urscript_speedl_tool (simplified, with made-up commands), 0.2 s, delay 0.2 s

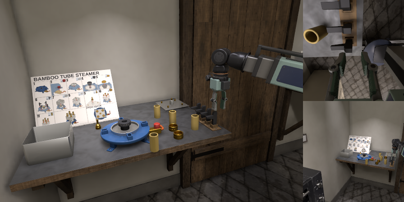R 297 317 843, 0 100 0, 94 0 33, 34. Base. Camera 430, -2 31 95, 100 5 0

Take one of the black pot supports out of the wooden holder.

speedl(in_tool([0.009, -0.032, 0.049, 0.04, 0.03, 0.05]), a=5)
rq_move(164)
set_base([0.000, 0.000, 0.00])
